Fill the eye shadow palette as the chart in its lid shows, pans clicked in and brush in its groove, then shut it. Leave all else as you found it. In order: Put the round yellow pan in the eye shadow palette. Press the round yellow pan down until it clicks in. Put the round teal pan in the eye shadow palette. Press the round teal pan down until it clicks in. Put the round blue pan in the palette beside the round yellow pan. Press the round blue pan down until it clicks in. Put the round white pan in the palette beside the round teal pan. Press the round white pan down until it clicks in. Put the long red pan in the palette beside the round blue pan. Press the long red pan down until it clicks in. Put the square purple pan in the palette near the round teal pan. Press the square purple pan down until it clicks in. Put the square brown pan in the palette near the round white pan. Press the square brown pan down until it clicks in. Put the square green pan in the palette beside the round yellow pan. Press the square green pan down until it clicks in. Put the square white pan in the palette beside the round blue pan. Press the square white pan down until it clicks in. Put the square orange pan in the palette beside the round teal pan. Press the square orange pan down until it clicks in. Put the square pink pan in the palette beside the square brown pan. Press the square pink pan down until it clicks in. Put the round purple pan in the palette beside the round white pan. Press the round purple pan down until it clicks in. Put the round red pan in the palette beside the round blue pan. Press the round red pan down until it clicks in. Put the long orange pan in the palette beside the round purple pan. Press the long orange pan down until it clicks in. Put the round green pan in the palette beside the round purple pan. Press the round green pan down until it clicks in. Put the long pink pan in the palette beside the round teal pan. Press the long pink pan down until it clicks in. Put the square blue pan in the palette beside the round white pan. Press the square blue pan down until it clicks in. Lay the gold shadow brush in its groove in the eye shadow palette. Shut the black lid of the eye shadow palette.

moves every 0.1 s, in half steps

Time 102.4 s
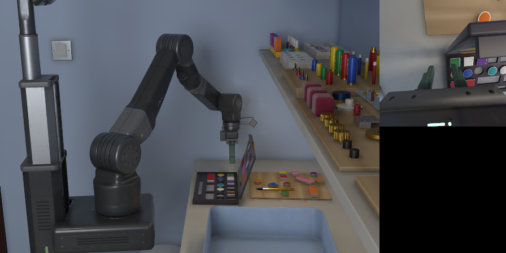C515 R541667754502600493495493400037e487550707

R547490582493496495500
R570494562493496497500
R587496540495494497500
R596500509497494497500
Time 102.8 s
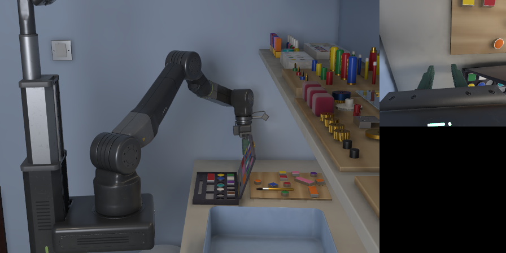C515 R558666766505599488498488401037e493565715

R597498484500494498500
R594496462504494499500
R586496447506494499500
R582496438505496497500
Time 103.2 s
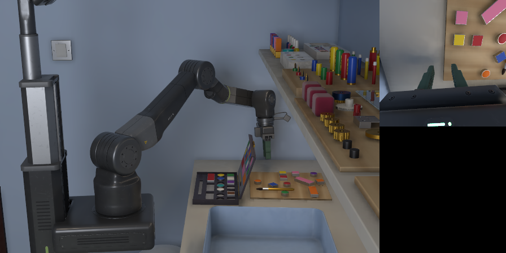C515 R578666758505599490503490401037e505573712

R580496437505496497500
R578496435504494499500
R577496433504494499500
R577498431506496499500
